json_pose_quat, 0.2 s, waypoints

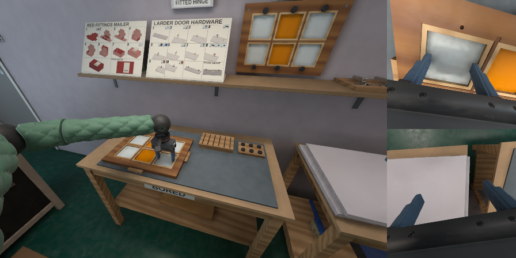R 484 -560 286, 0 0 -100, 0 100 0, 110. L 681 209 35, 0 0 -100, 17 99 0, 73. Base. Head 6 32. Camera 147 7 565, 84 9 -54, 10 -99 0
{"right": {"position": [0.484, -0.560, 0.286], "rotation": [0.001, 0.000, -1.000, 0.000], "gripper": 0.110}, "left": {"position": [0.681, 0.209, 0.035], "rotation": [0.002, 0.084, 0.996, 0.001], "gripper": 0.073}, "base": [0.000, 0.000, 0.000], "head": [0.103, 0.559]}

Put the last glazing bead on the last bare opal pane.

{"right": {"position": [0.485, -0.560, 0.286]}, "left": {"position": [0.681, 0.210, 0.034], "rotation": [-0.003, 0.084, 0.996, 0.001], "gripper": 0.063}}
